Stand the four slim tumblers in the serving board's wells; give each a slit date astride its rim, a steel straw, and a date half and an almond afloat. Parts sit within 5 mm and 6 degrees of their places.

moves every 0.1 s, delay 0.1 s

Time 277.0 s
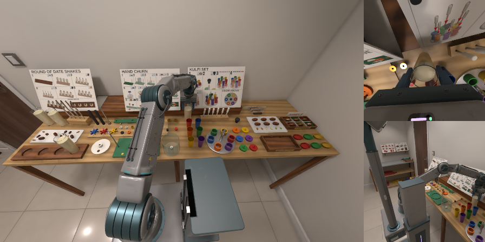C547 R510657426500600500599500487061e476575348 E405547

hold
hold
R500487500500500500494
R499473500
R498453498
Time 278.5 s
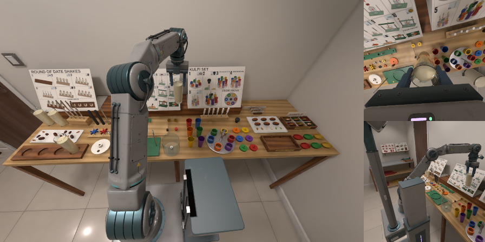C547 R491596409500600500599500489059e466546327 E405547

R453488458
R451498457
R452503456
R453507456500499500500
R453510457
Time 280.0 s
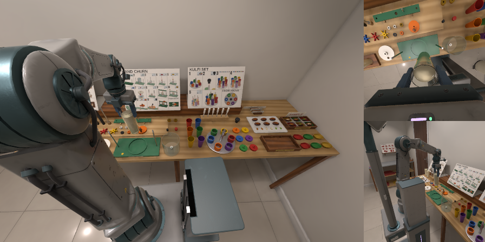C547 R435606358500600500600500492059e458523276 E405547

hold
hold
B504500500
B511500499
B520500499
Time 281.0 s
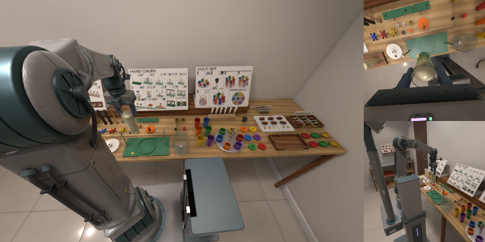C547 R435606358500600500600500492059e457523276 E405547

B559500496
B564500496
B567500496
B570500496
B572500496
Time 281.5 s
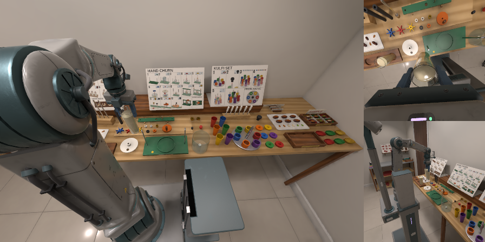C547 R435607358500600500600500492059e462523277 E405547

B573499495
B573499496
B572500497
B570500499
B567500497
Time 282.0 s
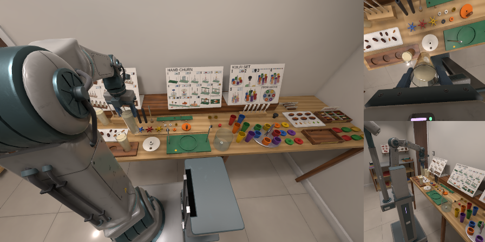C547 R435607358500600500600500492059e462523277 E405547

B563500496
B559500496
B554500496
B548500497
B541500498
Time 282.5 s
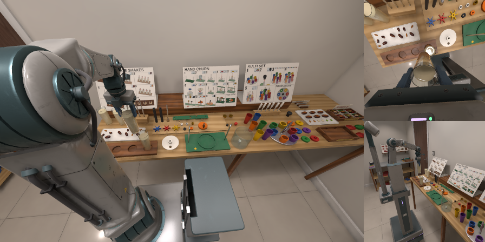C547 R435607358500600500600500492059e461523276 E405547

B534500498
B527500498
B519500499
B511500499
hold
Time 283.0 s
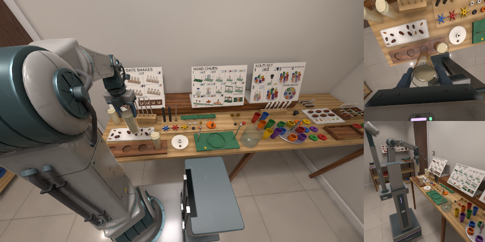C547 R435607358500600500600500492059e459523276 E405547

hold
hold
hold
hold
R500511499
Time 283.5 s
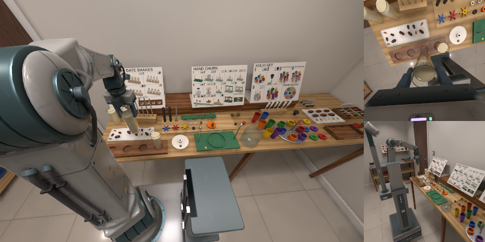C547 R435607358500600500600500492059e458523276 E405547

R500526499
R499543498
R498554498
R498558497
R499554497
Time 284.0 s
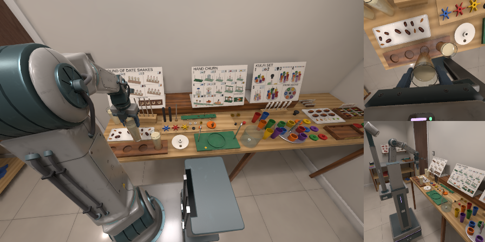C547 R434627357500600500600500492059e454524282 E405547

R499541498
R499526498
R500511499
hold
hold
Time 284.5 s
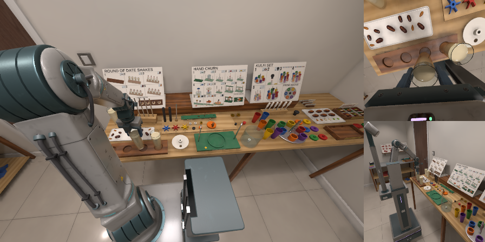C547 R434644356500600500600500492059e448527291 E405547

hold
R502506504
R503513508
R503517509
R502515506
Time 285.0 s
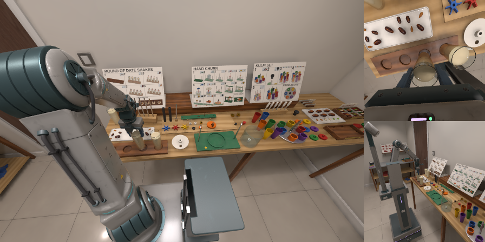C547 R435648358500600500600500492059e446528294 E405547

R501512502
R500510500
R500508499
R500505499
R500502500
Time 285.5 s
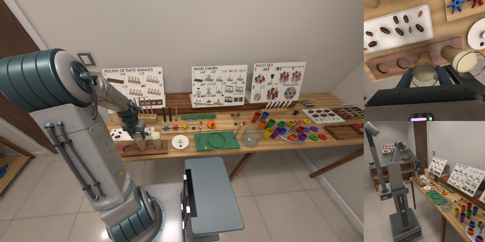C547 R435654359500600500600500492059e444531300 E405547

R500501500500500500519
hold
hold
hold
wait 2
R500487500
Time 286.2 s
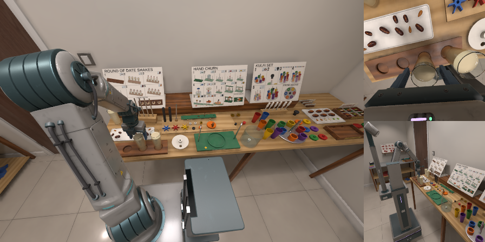C547 R435655359500600500600500492078e443531300 E405547

R498474502500499500500
R491467514500497500500
R482468529500495500506
R473479544500493500500
R468491552500492500500
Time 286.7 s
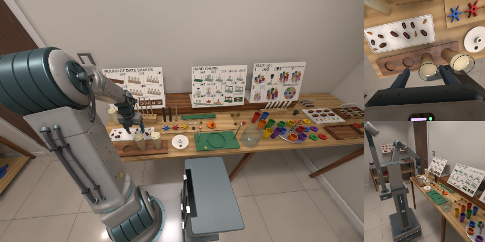C547 R431642366500600501600500496078e444530297 E405547

R465498555499491500500
R465500556500491500500
R465502555500492500500e483533542
R466503555501492500500
R467505553501492500500
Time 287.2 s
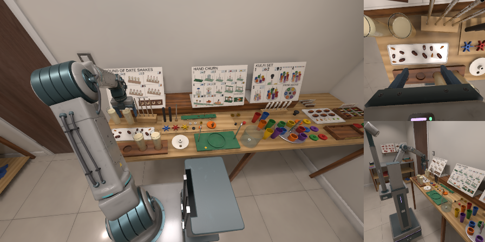C547 R413640394500600499599500512084e434544317 E405547

R469507548500492500500
R477507536500494501500
R486506524501496501500
R494502511
R497501503
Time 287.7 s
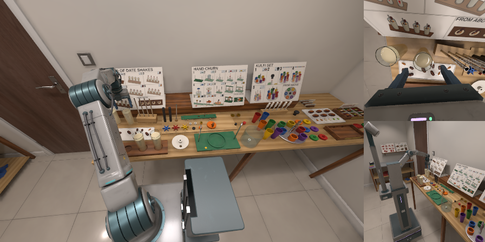C547 R400643415500600499597500523084e427564334 E405547

hold
R500500500
R500501500
R499509502
R499518503
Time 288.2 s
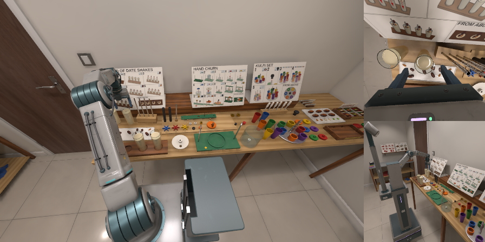C547 R399643417500600500597500524084e427565335 E405547

R499523503
R500524501
R500522500
R500518500
R500510499
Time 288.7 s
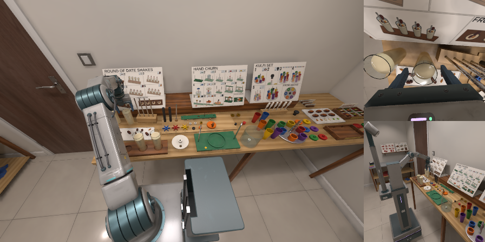C547 R399655418500600500597500524084e426570338 E405547

R500504499500500500494
hold
hold
R500499500500500500494
hold
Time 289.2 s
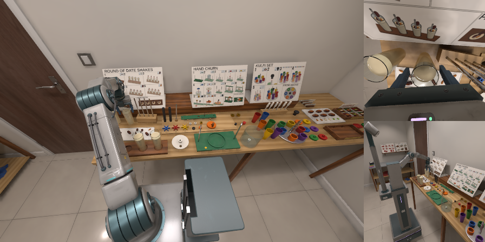C547 R399657417500600500597500524072e425571338 E405547

R500499500500500500494
hold
R501500500500500500494
hold
R500500500500500500494
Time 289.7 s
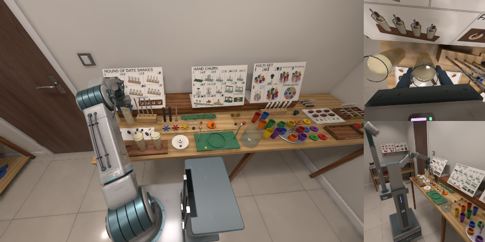C547 R399657417500600500597500524060e425570338 E405547

hold
hold
R499500499
R499500499500500500494
hold
hold
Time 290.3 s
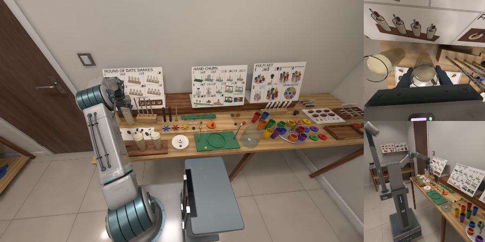C547 R399657417500600500597500524059e425570338 E405547

R499489500
R500479497
R504473483
R507474465
R509482451
